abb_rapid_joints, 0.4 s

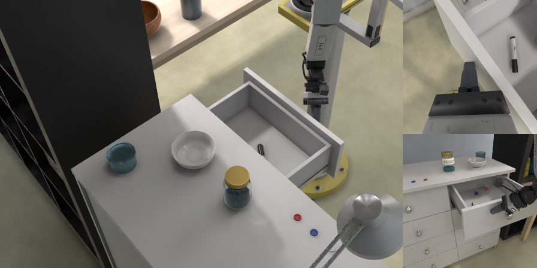R joints -49 56 139 0 -63 165, 343 270 116, 48 56 -67, 85 -50 19, 0. Camera 1283 994 1496, -36 -52 -78, -78 63 -6
MoveAbsJ [-49.0,56.4,138.9,-0.4,-63.1,165.0], vmax, fine, tool0;
g_MoveTo 0.0;

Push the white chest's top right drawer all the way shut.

MoveAbsJ [-40.2,57.4,129.9,-1.5,-58.7,164.7], vmax, fine, tool0;
g_MoveTo 0.2;
